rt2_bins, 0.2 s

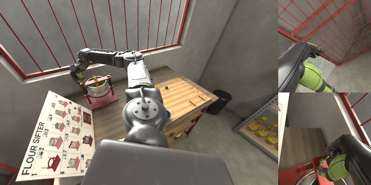R 514 -584 217, -1 1 -100, 100 -7 -1, 11, tips 14 28 125, 15 66 126, 7 43 75, -10 40 66, -21 39 60. L 375 344 416, 1 0 -100, -98 -17 -1, 96, tips 15 12 123, 21 -106 124, 4 -106 125, -13 -107 122, -28 -104 102. Base. Head -81 42. Camera 34 -83 640, 11 -74 -67, -99 -15 0

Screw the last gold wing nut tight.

0 128 128 128 128 127 69 228 128 128 128 128 128 128 128 128 128 128 128 128 128 128 128 128 128 128 128 128 128 0 128 128 128 128 128 128 128 128 128 128 128 128 128 128 128 128 128 128 128 128
